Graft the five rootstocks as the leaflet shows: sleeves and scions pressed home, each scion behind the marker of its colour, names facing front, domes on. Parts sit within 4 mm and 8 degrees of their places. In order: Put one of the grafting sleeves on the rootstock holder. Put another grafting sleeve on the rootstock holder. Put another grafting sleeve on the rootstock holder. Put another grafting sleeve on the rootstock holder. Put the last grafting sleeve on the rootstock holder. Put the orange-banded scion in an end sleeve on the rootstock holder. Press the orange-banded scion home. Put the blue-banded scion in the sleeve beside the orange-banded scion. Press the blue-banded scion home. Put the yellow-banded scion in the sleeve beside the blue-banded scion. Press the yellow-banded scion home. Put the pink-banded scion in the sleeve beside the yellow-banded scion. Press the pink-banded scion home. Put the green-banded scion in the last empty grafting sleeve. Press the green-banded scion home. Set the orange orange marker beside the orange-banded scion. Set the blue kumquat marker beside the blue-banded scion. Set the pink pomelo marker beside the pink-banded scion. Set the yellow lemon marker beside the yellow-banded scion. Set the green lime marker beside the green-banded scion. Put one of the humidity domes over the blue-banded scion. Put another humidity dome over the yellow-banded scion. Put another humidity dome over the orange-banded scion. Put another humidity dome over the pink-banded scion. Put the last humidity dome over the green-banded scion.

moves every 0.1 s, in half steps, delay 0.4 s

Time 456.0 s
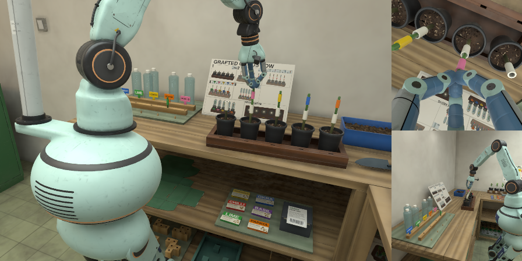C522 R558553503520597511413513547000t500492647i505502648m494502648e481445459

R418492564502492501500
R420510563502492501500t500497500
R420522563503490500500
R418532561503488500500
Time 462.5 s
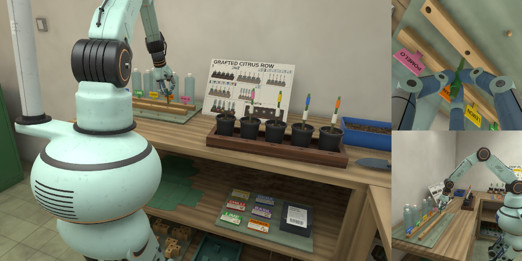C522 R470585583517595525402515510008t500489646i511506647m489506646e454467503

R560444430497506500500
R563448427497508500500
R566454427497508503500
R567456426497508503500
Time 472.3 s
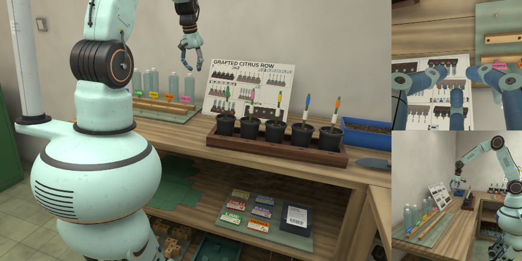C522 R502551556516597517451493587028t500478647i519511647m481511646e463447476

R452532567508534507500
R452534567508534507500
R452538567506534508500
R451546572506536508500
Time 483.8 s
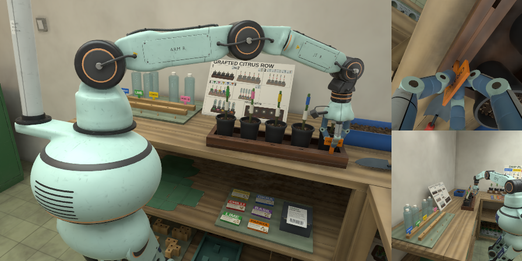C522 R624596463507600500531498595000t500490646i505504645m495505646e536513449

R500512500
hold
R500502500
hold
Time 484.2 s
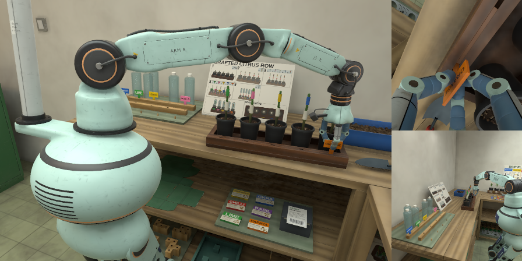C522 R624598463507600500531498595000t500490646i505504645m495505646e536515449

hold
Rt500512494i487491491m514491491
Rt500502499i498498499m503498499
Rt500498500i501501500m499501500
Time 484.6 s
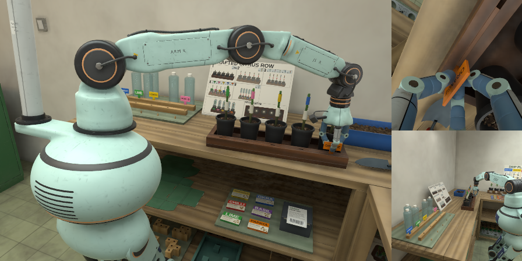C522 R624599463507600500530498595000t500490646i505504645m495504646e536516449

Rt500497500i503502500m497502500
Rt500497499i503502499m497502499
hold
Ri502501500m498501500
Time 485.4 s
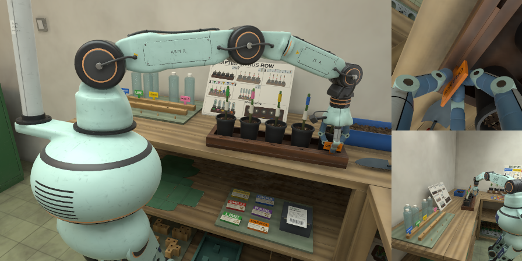C522 R624600463507600500530498595009t500486646i509507645m491507645e536516449

R479434506501502498500
R463418513501504498500t500499500
R444400523501504498500
R429394534503504500500
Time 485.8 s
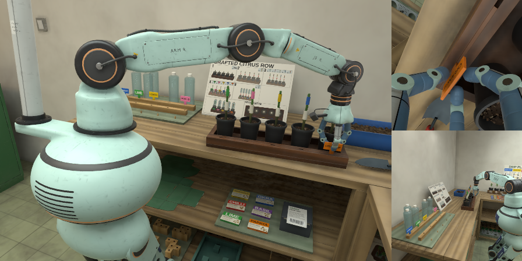C522 R623594464507600501531497595025t500479646i517510646m483510646e536511449

R415392543503506500500
R409404553503506500500
R404414565504506498500
R399428577504506498500
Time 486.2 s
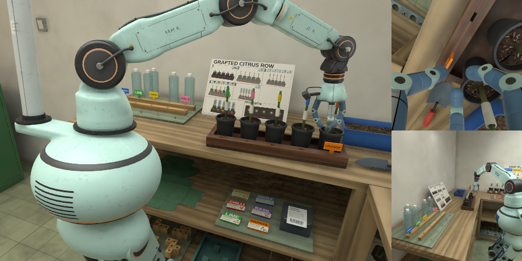C522 R612574468509600502533495594027t500478646i519511646m481511646e525483452

R396444590506506500500
R398462600506506500500
R403480604506506500500
R404494608506506500500
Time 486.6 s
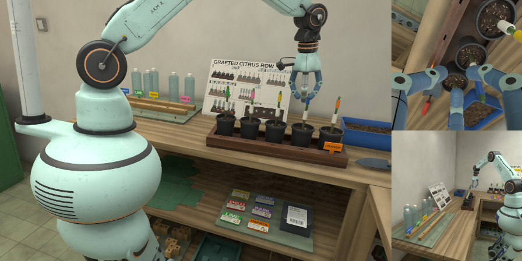C522 R591555481512599504537492592027t500478646i519511646m481511646e506461456

R405506611508506499500
R403514612508504499500
R403520612508504499500
R407524608508504499500
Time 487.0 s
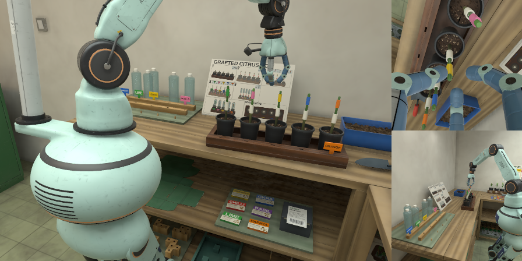C522 R569550503514599507542487590027t500478646i519511646m481511646e491451462

R406528606510502498500
R401530605511502499500
R398530600511502499500
R395530597511502499500
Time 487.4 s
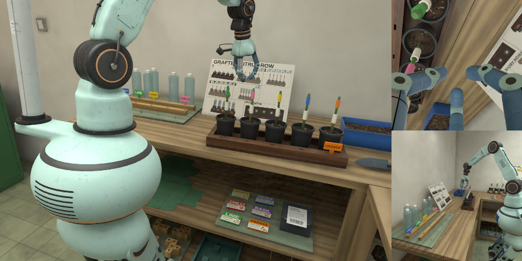C522 R548554527516598512545482588027t500478646i519511646m481511646e481450469

R389530592511500499500
R387528585511498499500
R381526580513498500500
R376522573513498500500
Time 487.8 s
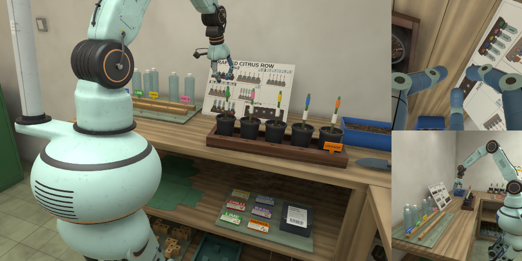C522 R526560549518596519546475585027t500478646i519511646m481511646e474451478

R370518568511498502500
R370516562511498502500
R368516558513496500500
R368514555511496502500
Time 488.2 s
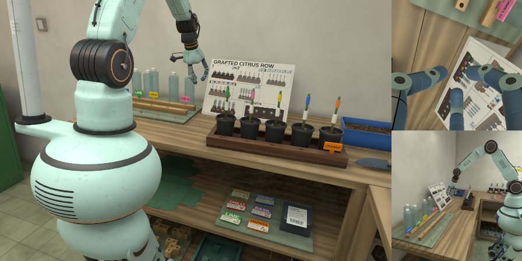C522 R500566566519594527545467583027t500478646i519511646m481511646e465453485

R365514552513496503500
R366512554513496503500
R369514556511494502500
R369516564511494502500
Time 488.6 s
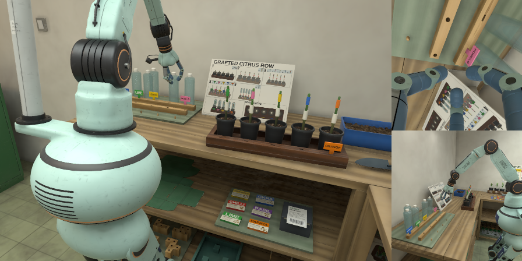C522 R471569579518592535543461581027t500478646i519511646m481511646e454456491

R374520566510494504500
R379524573512494505500
R384528582512494505500
R394530586510496504500
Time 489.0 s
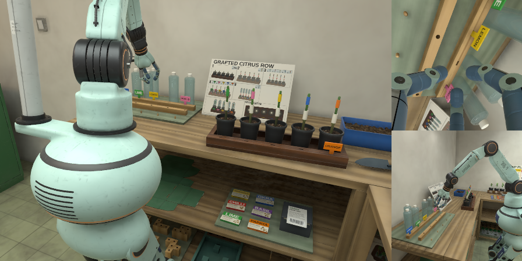C522 R442572592516589543541455579027t500478646i519511646m481511646e441461498

R403534588509496502500
R422538581509496502500
R441538571509496502500
R462534557507496501500
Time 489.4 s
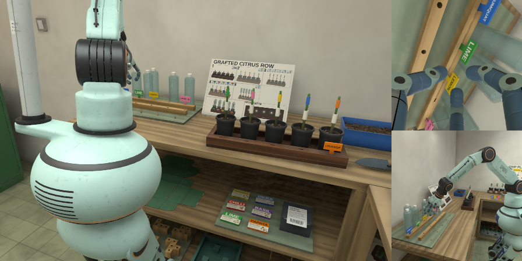C522 R415578609512586550540450577027t500478646i519511646m481511646e429476508

R481530544
R495524527504498501500
R502512513
hold
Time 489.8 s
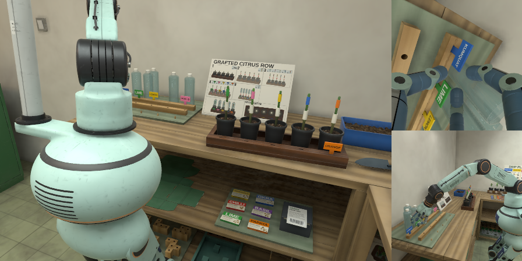C522 R401586624510584554538447576027t500478646i519511646m481511646e421496516

hold
hold
R502506507t500501500i498499499m502499499
R504512514t500507498i491495496m509495496
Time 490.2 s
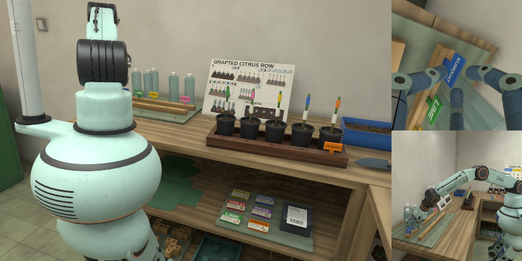C522 R400589628509583555538446575027t500478646i519511646m481511646e420501518

R503518521t500503499i496497498m505497498
R503522524t500509497i489493495m511494495
R503530521t500497502i504502503m495502503
R503530515t500496502i505503503
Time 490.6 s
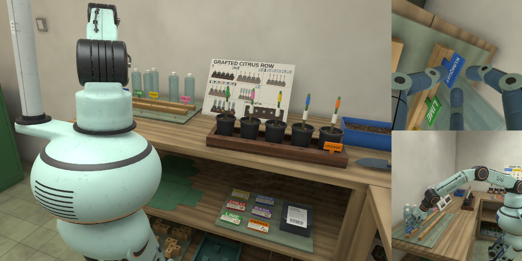C522 R401590629509583555538446575023t500480646i517510645m483510645e420504519

R502528510500500500500m491505505
R505536510i507504503m488507506
R502538510i503502501m485508509
R502536507t500505500i496498500m487505510
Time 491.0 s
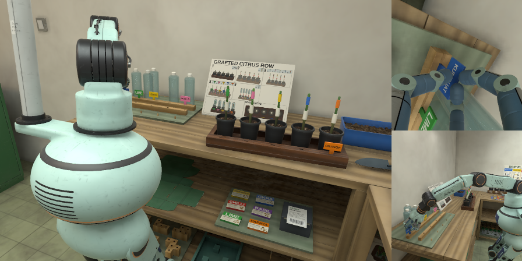C522 R401594633509583555538446575012t500482646i512507644m491505641e420513521

R502538507m489504509
Rt500506500m490503509
R501536508t500505500i501500500
Rt500505500m489503509
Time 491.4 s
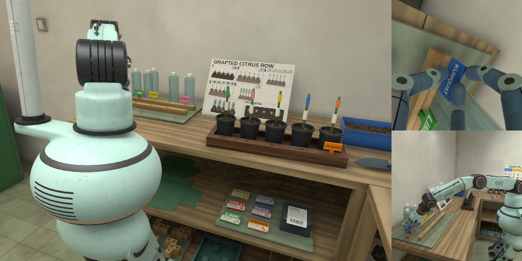C522 R401595633509582556538445574016t500480647i518510647m495506638e420516521

Rt500505500m489503510
Rt500505500m484506510
Rt500505500
Rt500506499
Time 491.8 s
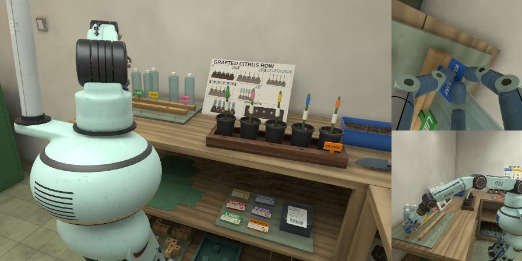C522 R401596634509582556538445574008t500487647i516511647m498504637e420517521

Rt500504497i494494497m487504510
Rt500511493i485488492m495500506
Rt500517488i477484485m502495501
Rt500518488i477483484m503495500
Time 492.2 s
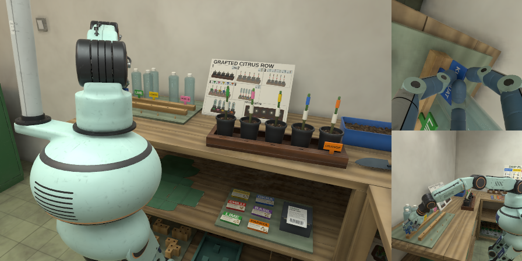C522 R401597634509582556538445574005t500492647i516513647m500503635e420517521

R505518504t500517489m501496502
R504508501t500514492i486483489m496497505
R504498498t500509496i492486493m491500508
R501490493t500505498i497489496m486503510
R495482485t500502499i502492499m482505511
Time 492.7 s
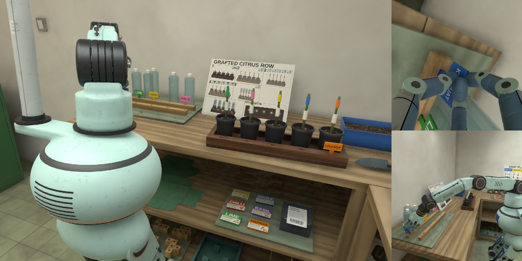C522 R400598634509583556538446575002t500496644i508514644m507501632e420518521

R490476478t500505498i500492498m484505510
R487476473t500508497i497493498m488503509
R486480470i495493497m489503508
R489484472t500509496i494492496m490502507
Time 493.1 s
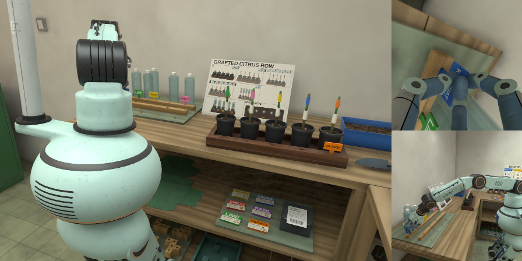C522 R401596633509583555538446575002t500493646i508512645m506501634e420512521

R494490482t500503500i500495501m487503511
hold
R498500499m488503510
R500500500t500500498m487504508
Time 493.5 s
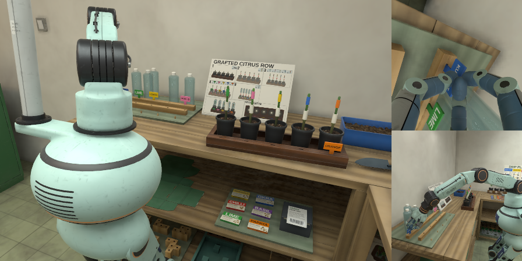C522 R398591627509583555538446575001t500493647i510510645m504501636e419502518

R504492498t500485499i507501499m479509506
R511480496498500499500t500486498m483507503
R518464494495500496500
R525452492490500494500
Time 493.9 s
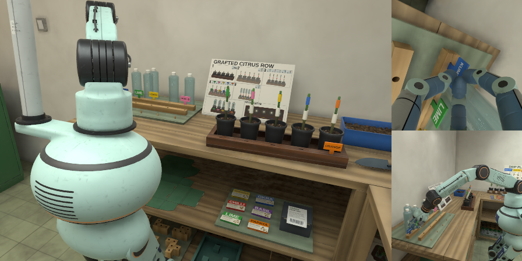C522 R398590626509583555538446575002t500492649i512509648m501503642e419500517

R533442492487498494500t500499500
R541440493485498493500
R545448494487500491500
R543462493488500492500
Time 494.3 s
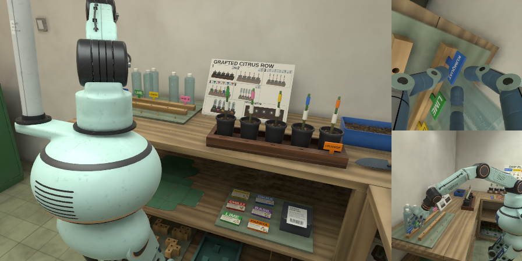C522 R401584625510584553537447576026t500479646i518510647m482511646e421496516

R538478493
R531492495497500497500
R518498497497500497500
R507498498
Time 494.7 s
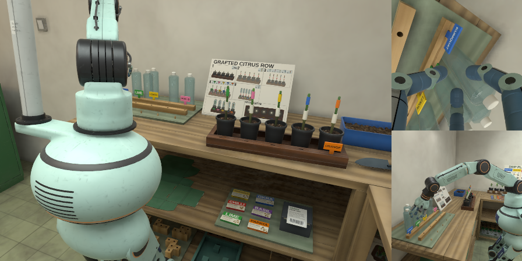C522 R410573623515588545533453582028t500478647i519511647m481511646e425491515

hold
hold
hold
B500503500
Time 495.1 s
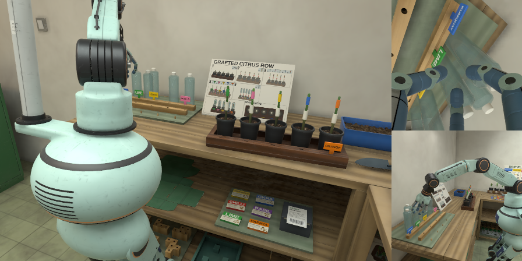C522 R415571622516589542532455583028t500478647i519511647m481511646e427489515

B500510500
B501519500
B501526500
B501528500
B501526500
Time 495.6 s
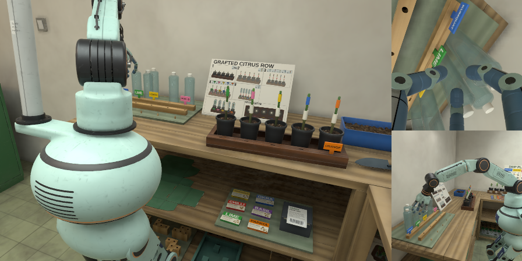C522 R415570622516589542532455583028t500478647i519511647m481511646e425489516

B501520500
B500513500
hold
hold
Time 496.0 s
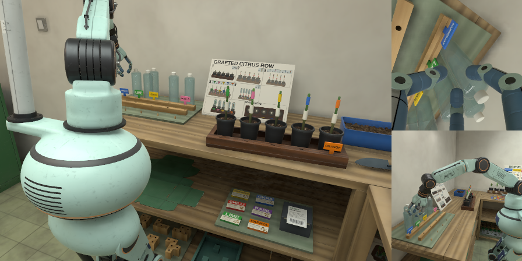C522 R404571627517589542532455583028t500478647i519511647m481511646e414489520

hold
hold
hold
hold
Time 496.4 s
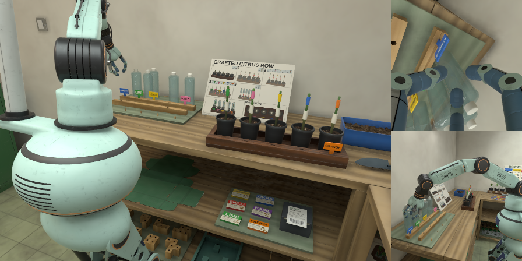C522 R399571628517589542532455583028t500478647i519511647m481511646e411489522

hold
R500512497
R498526496
R498542496
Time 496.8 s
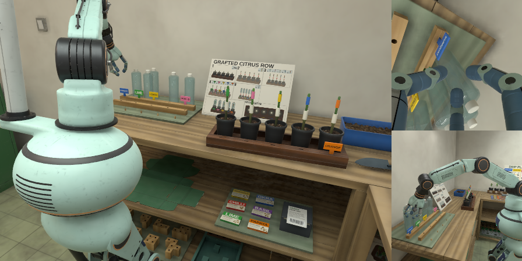C522 R400571628517589542532455583028t500478647i519511647m481511646e411489522

R498554496
R500556497
R502550501
R503538505
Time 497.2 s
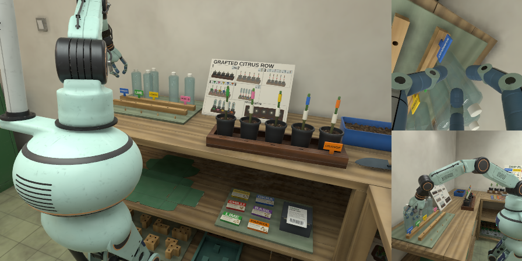C522 R400574628517589542532455583028t500478647i519511647m481511646e411491522

R502526507
R502512504
hold
hold
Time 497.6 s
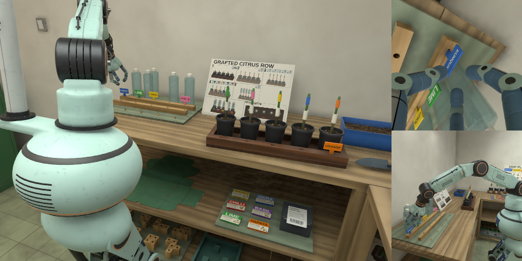C522 R400586627517589542532455583028t500478647i519511647m481511646e411496524

hold
R503508508t500502499i497498499m503498499
R507516517t500509496i488493494m511493494
R509528521t500503499i495498498m504498498
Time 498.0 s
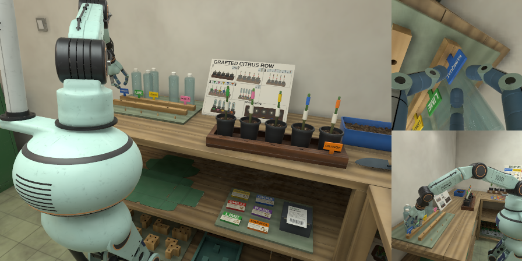C522 R400588628517589542532455583028t500478647i519511647m481511646e411498525

R509534521t500510496i488493494m512493494
R505536515t500498502i504503503m496502503
R501530508t500503499i495497498m504498499
R500524503t500509496i488493493m511493494
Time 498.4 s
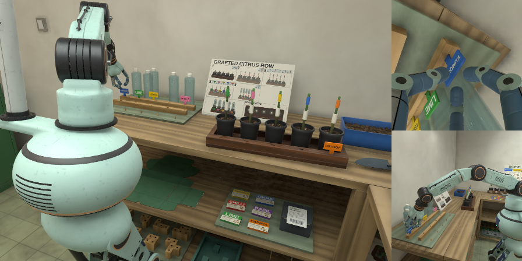C522 R402591631517589542532455583013t500484644i512506643m488507643e411503527

R500516503t500497502i505502503m496502503
Ri509504504m492504504
Rt500492504i513505505m489505505
Rt500496502i507503503
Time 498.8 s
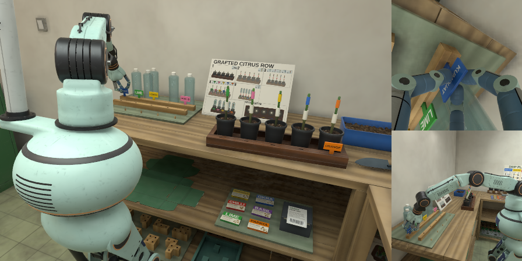C522 R402598633517589542532455583006t500487644i508505642m491506643e411511528

Rt500504501i497498501m503498501
Rt500506500m505497500
R500500500t500507499i494497499
Rt500507499i494497499m506496499
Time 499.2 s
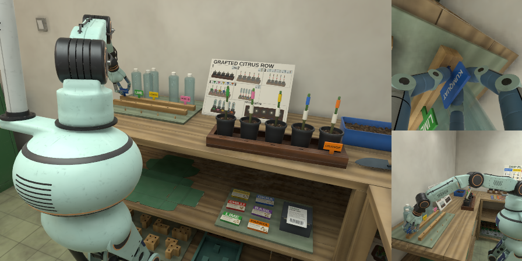C522 R402599633517589542532455583023t500481647i517510647m483510647e411512528

Rt500506499i494497499m505497499
Rt500500499m505497500
Ri495496499
Rt500510495i490493494m510493494
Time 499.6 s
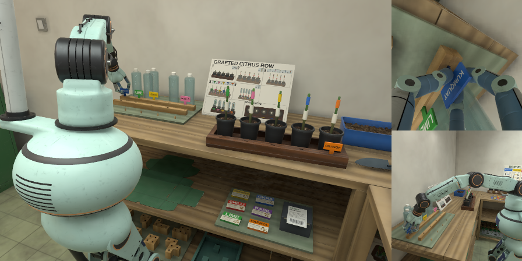C522 R402599633517589542532455583011t500487647i512507647m488507647e411512528

Rt500519491i481488486m519488486
Rt500525486i475485478m525485478
hold
R502496501i477485480m523485480
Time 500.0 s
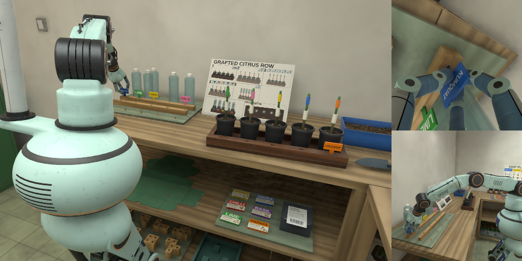C522 R402599633517589542532455583004t500487647i507505647m493505647e411512528

R502490501
R498484499
R497480495
R496476489
